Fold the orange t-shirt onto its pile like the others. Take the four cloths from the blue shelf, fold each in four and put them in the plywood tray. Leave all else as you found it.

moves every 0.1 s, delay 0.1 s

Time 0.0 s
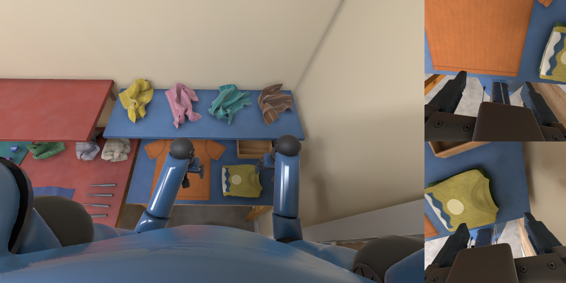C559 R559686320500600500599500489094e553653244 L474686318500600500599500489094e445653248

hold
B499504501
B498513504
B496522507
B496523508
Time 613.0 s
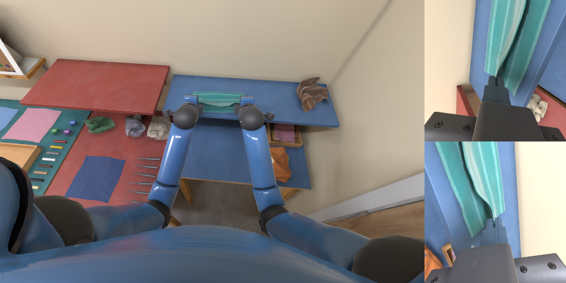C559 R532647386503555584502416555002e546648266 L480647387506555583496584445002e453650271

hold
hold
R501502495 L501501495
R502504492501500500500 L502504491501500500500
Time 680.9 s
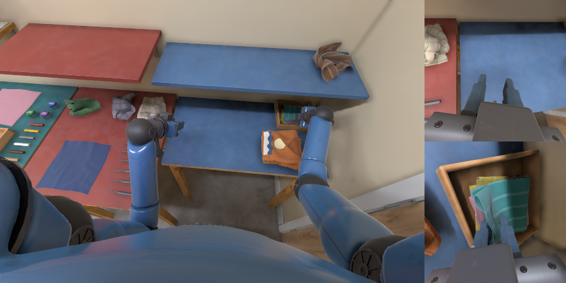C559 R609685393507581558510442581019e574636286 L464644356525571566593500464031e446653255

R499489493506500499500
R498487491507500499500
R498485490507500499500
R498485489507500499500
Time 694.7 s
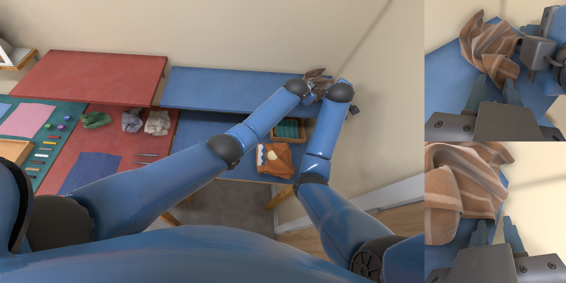C559 R630638395549556567547418534028e573635287 L599637388559560554558514420031e505604303

R503500503 L503502503
R503499503 L503502503500501500500
R503499504 L503504502
R502499503 L503503503
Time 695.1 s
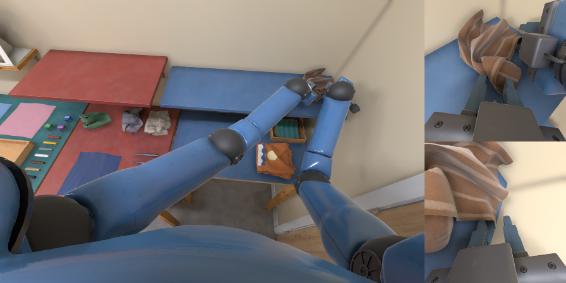C559 R631638396549556567547418534028e574634288 L601639390560560553558514419031e506601304

R501500502
L501499500
L500499499500500500497
L500499499500500500496
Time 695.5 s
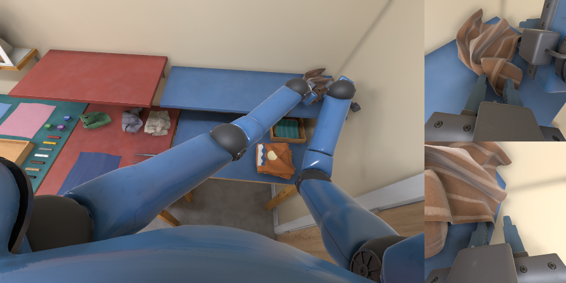C559 R632638397549556567547418534028e574634289 L602640390560560553557514419031e507598305

L499500500500500500509
L500500500
hold
hold
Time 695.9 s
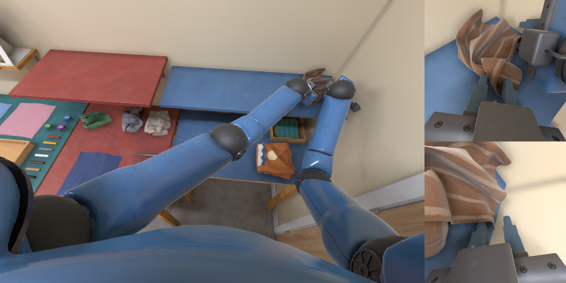C559 R632638397549556567547418534028e574634289 L602640390560560553557514419027e508598305

hold
hold
hold
R499501499500500500495 L500499499500500500493
R499502498500500500489 L500500498500500500490
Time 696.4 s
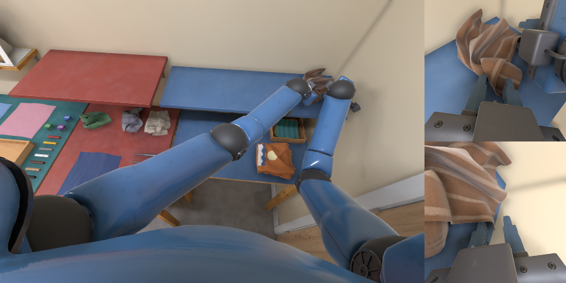C559 R632638397549556567547418534028e574634289 L602639390560560553557514419030e508598305

R498502498 L501500498500500500490
R498502498500500500486 L501499498500500500490
R498502499
R499502499500500500496 L501500499500500500490
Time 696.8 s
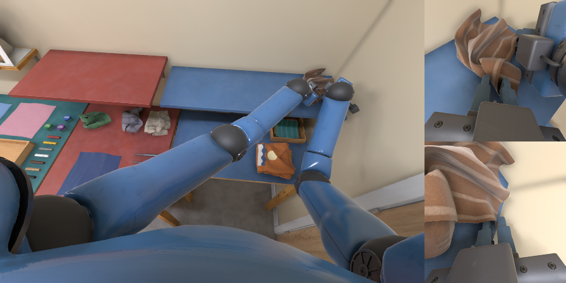C559 R631640397549556567547418534012e574635288 L602640390560560553557514419020e508598305

R499501499
R499501499500500500497 L500499499500500500497
hold
R500500500500500500506 L500500499500500500504
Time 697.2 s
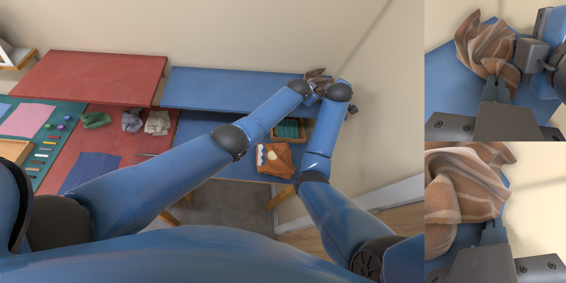C559 R631640396549556567547418534002e573635288 L602640389560560553557514419004e508598305

hold
L500499500500500500495
hold
R500500499500500500495
hold
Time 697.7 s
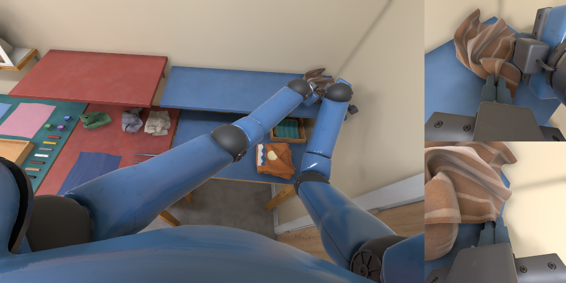C559 R631640396549556567547418534006e573635288 L602639389560560553557514419006e508598305

hold
hold
hold
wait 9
R499497500 L500497499
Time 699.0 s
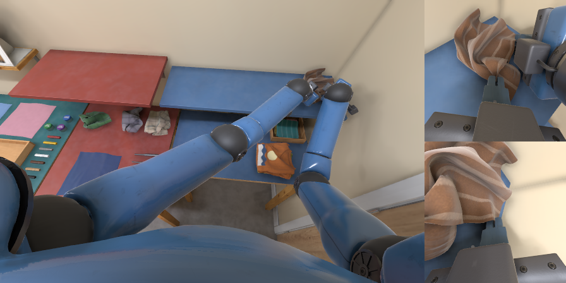C559 R631640396549556567547418534001e573635288 L602639389560560553557514419002e508598305

R499490500e500492500 L500491499e500492500
R500482500e500483500 L500483500e500482500
R500477499e500479500 L500477500e500479500
R500477499e500480500 L499477499e500481500
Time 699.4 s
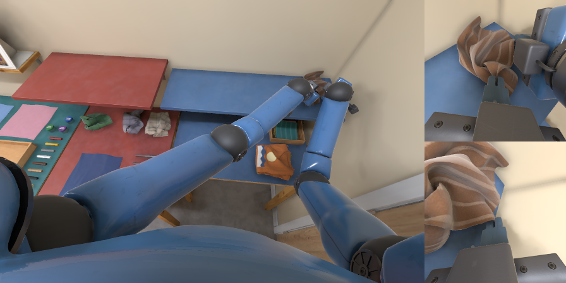C559 R631639396549556567547418534001e573635288 L602639389560560553557514419002e508598305

R500480500e500480500 L499480499e500481500
R500487500e499484498 L500488499e500482500
L500496500
hold
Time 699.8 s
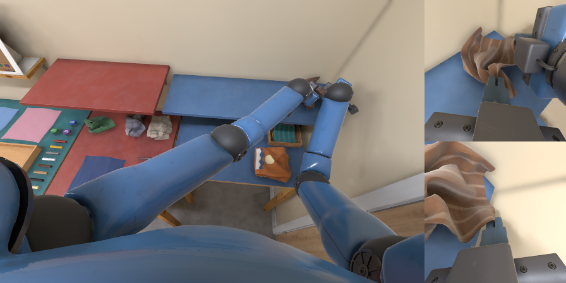C559 R631640396549556567547418534001e574635288 L602640389560560553557514419002e508598305

hold
hold
hold
R493498497500498499500 L492498499504502504500
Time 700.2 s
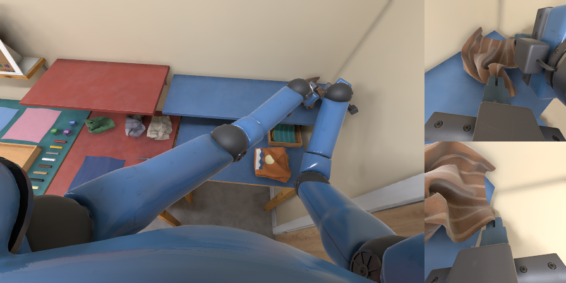C559 R631640396549556567547418534001e573635287 L602640389560560553557514419002e508598305

R487498495499495499500 L484498498508504509500
R484498495498495499500 L480499497509505510500
R483498495498495499500 L480499498509505510500
R482499495498495499500 L479499498509505510500
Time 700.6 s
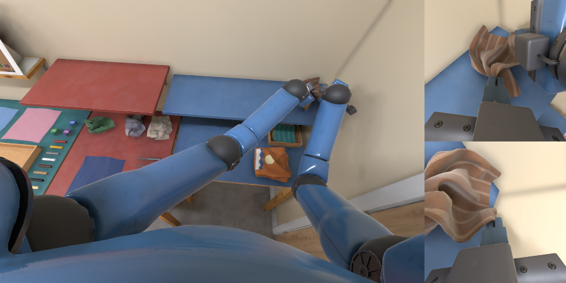C559 R625640395546557569543418538001e572637286 L596639389556561556550529418002e505606302

R482499496498495499500 L479499498509505510500
R481499495498495499500 L479500498509504511500
R480499495498494499500 L478500498508504511500
R479499495499495499500 L477499498508505510500
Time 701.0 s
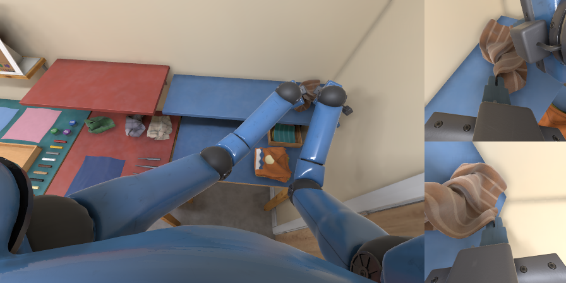C559 R617639392541558570539419544001e569639283 L586639388550562561538548420002e500616299

R478499495499495499500 L476499498509505510500
R477500494498494499500 L474500498507504510500
R476500494498494499500 L473500499505502509500
R475500495499495499500 L472500499505501509500
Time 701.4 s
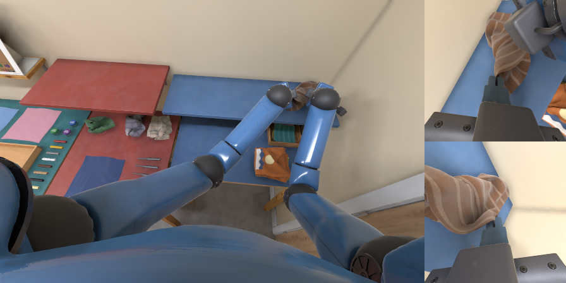C559 R606639390535559572533420549001e565642279 L574639387544562565523562425002e493625295

R474501495499495498500 L471501498504501509500
R472500495499494498500 L470501498504502509500
R470500494499494499500 L469501499504502509500
R469500494498494499500 L468501498504501509500
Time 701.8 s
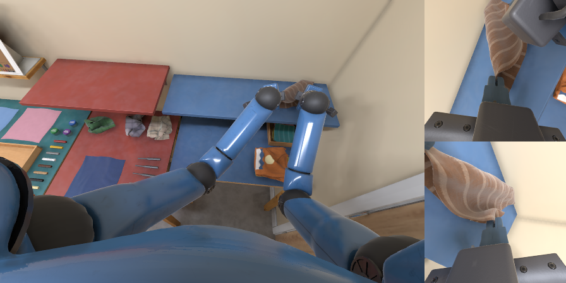C559 R593640388531559574527420553001e561644276 L560639386537564568512569429002e487631292

R469501495498494499500 L468501498505501509500
R469501495499494499500 L467502498505502509500
R469501494499494499500 L468502498504502509500
R470501494498494499500 L469502498504501509500
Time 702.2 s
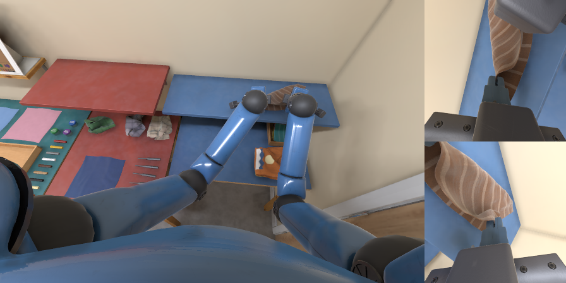C559 R581640386526560575521420557001e558645273 L547640386531563571502574433002e482635289

R470501494499495499500 L469501498504501509500
R471501495499496500500 L469501497502500507500
R471501495499497500500 L470502497501499503500
R471501494499497500500 L470502498501498502500
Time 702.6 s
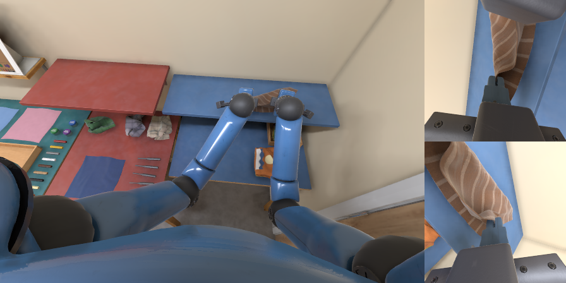C559 R566641383521562576516421560001e553647270 L532641384524563574493577437002e474641285

R471502494499497500500 L470502497500498502500
R470502495499497501500 L470501496500498502500
R470501495500497501500 L470501496500498502500
R471501494500497500500 L470502497500498503500
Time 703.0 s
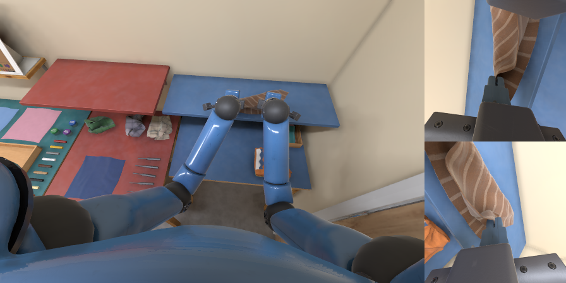C559 R553642380517562576514422561001e550648268 L518642383520564575492577437002e468644282

R471502494499497500500 L471502496500498503500
R471502494499497500500 L470502496500498502500
R471502494499497500500 L470502496500498502500
R470502495 L471502496501498502500
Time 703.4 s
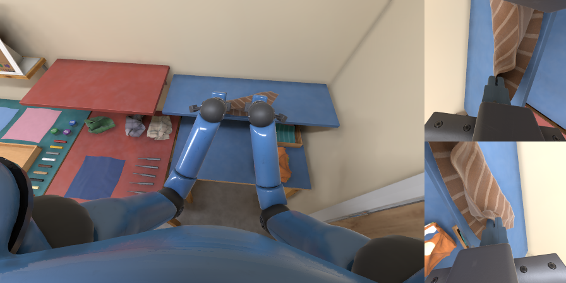C559 R540643378514563576511423562001e546648267 L505643381516564575492577436002e462647278

R470502495499498500500 L471502495501498502500
R470502495499497500500 L471502495500498502500
R473503495499497501500 L473502496500498502500
R484502496 L483502497
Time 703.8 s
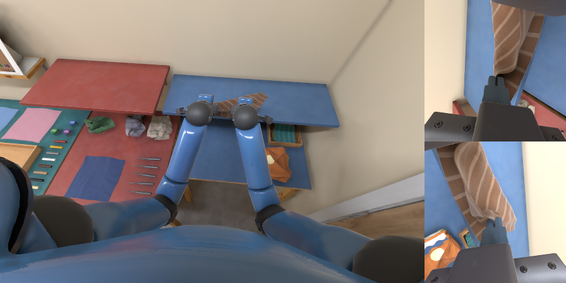C559 R528644376511564576510423563001e543648267 L494643380512564576491577436002e458649275

R495500498500499500500 L495500499
hold
hold
hold
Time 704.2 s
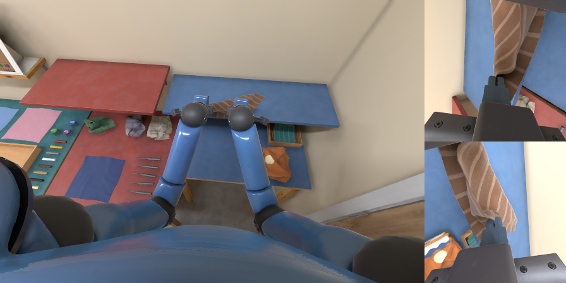C559 R526644375510564576509423564001e542648266 L491644379511564576491577437002e457649273

hold
hold
R498501491 L497501490
R497502481 L496502481499500501500
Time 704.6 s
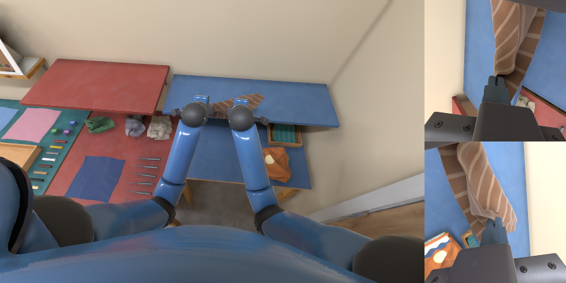C559 R526644374510564576509424564001e543648265 L491644377511564576491577436002e456650271

R497502477 L496502478
R497502477499500500500 L496502478
R497503479 L496503479
R497503481 L496503480499500500500
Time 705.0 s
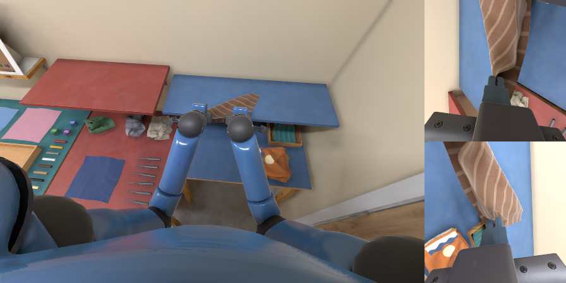C559 R524645364510565575509424564001e544650258 L489645368511565576491576436002e453652264

R497503481 L496503481
R497503481499500500500 L496503481
R498503481 L497503481499500501500
R498503481499501500500 L498503481
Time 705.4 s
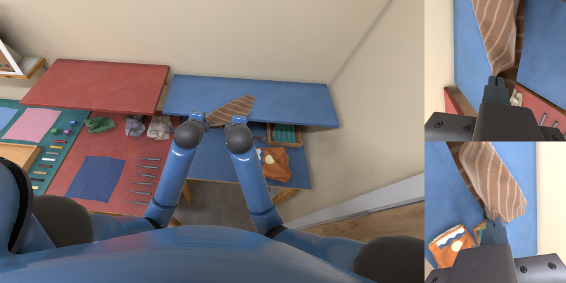C559 R523647356510565575509424565001e546651252 L487647360510566575491575435002e451653258

R498503482 L497503482
R498503482499500500500 L497503483499500500500
R498503483 L498503483
R498504483498500500500 L498503483499500500500
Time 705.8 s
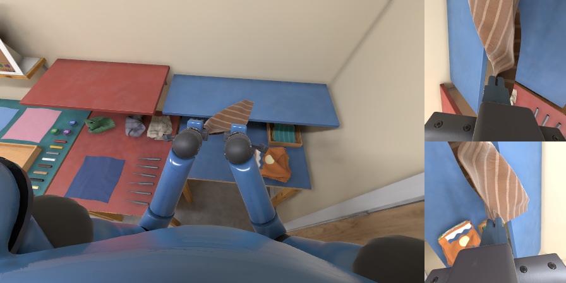C559 R522648349511566574510425565001e548652247 L486648353510567574490575434002e447653252

R498504483 L497503483
R498503484 L497503483499500500500
R499503484499500500500 L498504484
R499503485 L499503486499500501500
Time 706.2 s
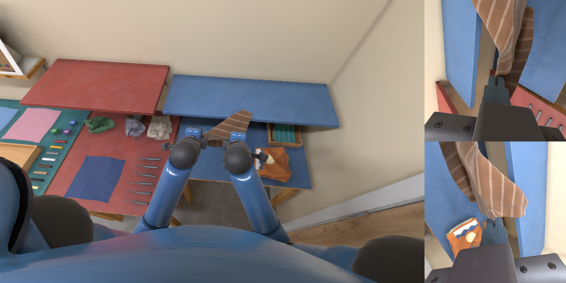C559 R521650341511567573510426567001e550653241 L485649345510568573491574433002e444653246

R499502491 L499502491
hold
hold
hold
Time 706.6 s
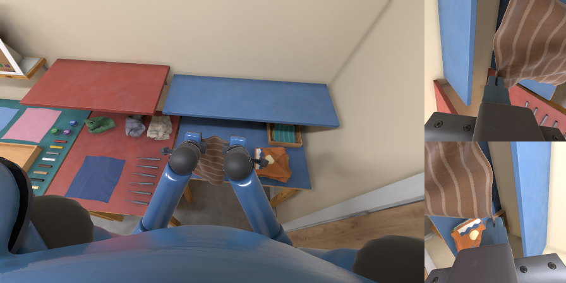C559 R521650338511568573510426567001e552653239 L484650342510568573490573433002e442653243

hold
hold
hold
hold
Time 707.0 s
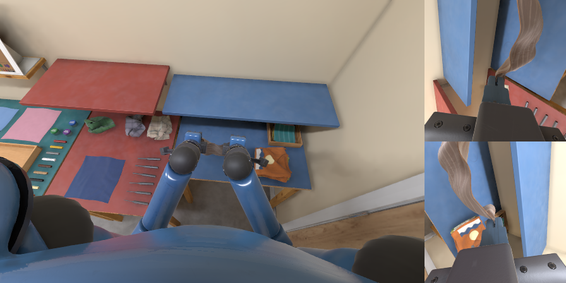C559 R521650338511568573510427567001e552653239 L484650342509568572490573432002e442653243

hold
hold
hold
hold
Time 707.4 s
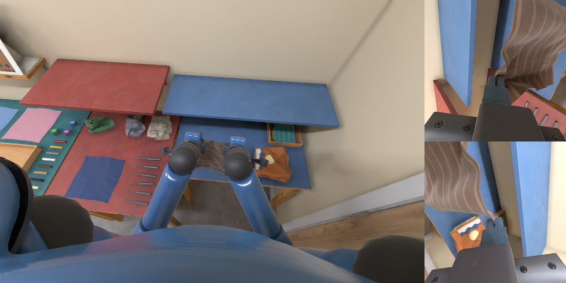C559 R521650338511568573510427567001e552653239 L484650342509568572490573432002e442653243

hold
hold
hold
hold
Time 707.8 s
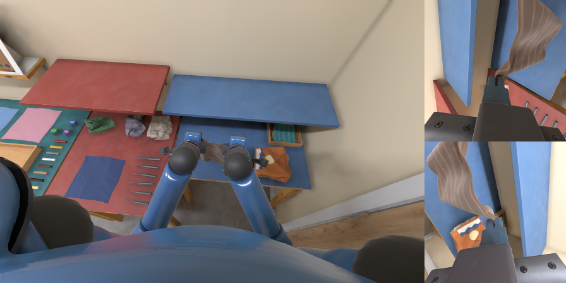C559 R521650338511568573510426567001e552653239 L484650342509568572490573432002e442653243

hold
hold
hold
hold
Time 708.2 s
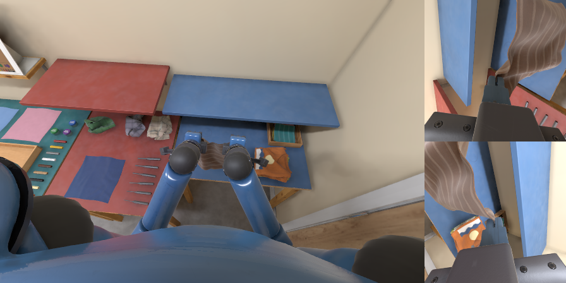C559 R521650338511568573510427567001e552653239 L484650342509568572490573432002e442653243

hold
hold
hold
hold
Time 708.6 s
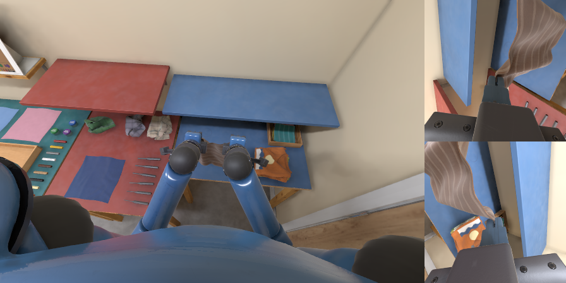C559 R521650338511568573510426567001e552653239 L484650342509568572490573432002e442653243

hold
hold
hold
hold
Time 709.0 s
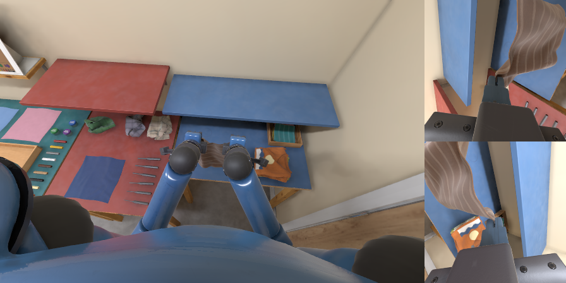C559 R521650338511568573510426567001e552653239 L484650342509568572490573432002e442653243

hold
hold
hold
hold
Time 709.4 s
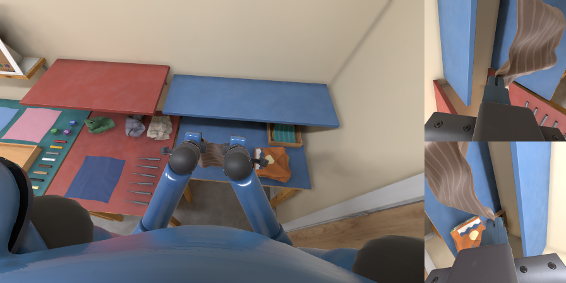C559 R521650338511568573510426567001e552653239 L484650342509568572490573432002e442653243

hold
hold
hold
hold
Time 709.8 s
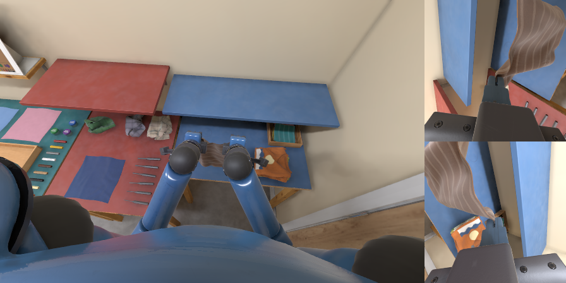C559 R521650338511568573510426567001e552653239 L484650342509568572490573432002e442653243

hold
hold
hold
hold
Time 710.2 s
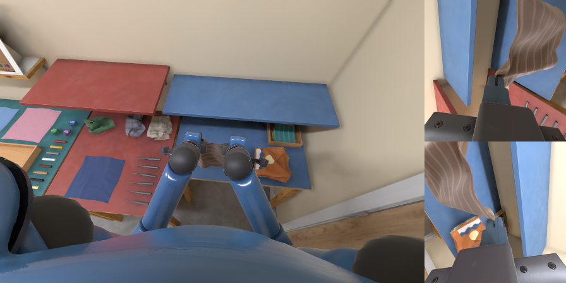C559 R521650338511568573510426567001e552653239 L484650342509568572490573432002e442653243

hold
hold
hold
R501492503 L500492503501501499500
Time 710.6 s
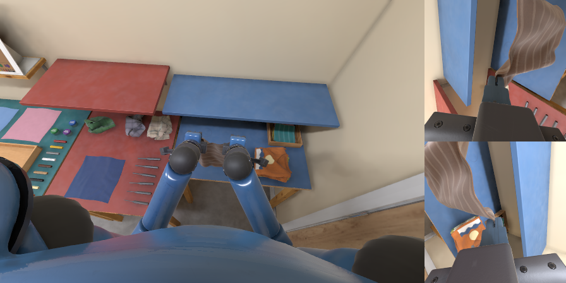C559 R521650338511568573510426567001e552653239 L484650342509568572490573432002e442653243

R502484507501499500500 L501484507
R503481510 L501481510501500500500
R504483511502500499500 L501482512502500500500
R503484513 L501484514502500500500
